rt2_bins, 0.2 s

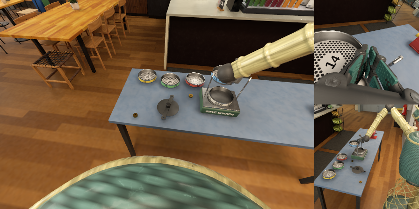R 814 -315 223, 67 -53 -51, -62 -79 1, 5. Base. Camera 126 16 701, 62 13 -77, 21 -98 0

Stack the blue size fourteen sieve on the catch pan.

0 96 128 107 129 130 113 254 128 128 128
